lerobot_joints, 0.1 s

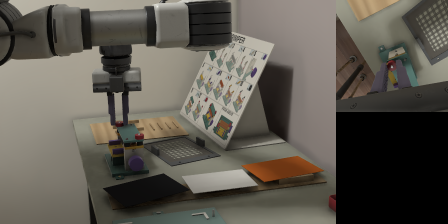R joints 6 91 -96 126 -93 85 34, 453 323 819, 0 0 -100, 100 -7 0, 18. Torso joints 595. Base. Camera 429 -958 1191, 10 96 -27, 99 -12 -3
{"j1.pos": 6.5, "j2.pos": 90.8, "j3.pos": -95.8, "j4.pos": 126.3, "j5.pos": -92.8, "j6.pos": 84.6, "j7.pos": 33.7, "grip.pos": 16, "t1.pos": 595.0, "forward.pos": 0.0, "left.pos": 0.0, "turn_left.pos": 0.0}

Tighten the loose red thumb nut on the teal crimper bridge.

{"j1.pos": 6.6, "j2.pos": 90.6, "j3.pos": -95.7, "j4.pos": 126.4, "j5.pos": -93.0, "j6.pos": 84.9, "j7.pos": 65.2, "grip.pos": 8, "t1.pos": 594.4, "forward.pos": 0.1, "left.pos": 0.0, "turn_left.pos": 0.0}
